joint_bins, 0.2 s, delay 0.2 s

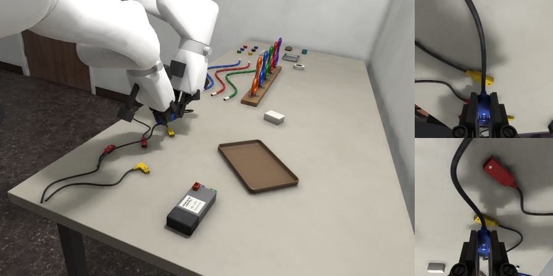R joints 20 52 29 78 -36 35 -159, 625 148 78, 31 26 -92, -64 77 0, 13. L joints 164 -61 -135 62 -22 81 60, 673 188 77, -26 -23 -94, 64 -77 2, 13. Camera 527 -534 417, 27 82 -50, 96 -26 10

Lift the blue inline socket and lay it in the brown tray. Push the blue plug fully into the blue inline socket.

128 128 128 127 128 129 128 0 127 128 129 129 129 129 127 0
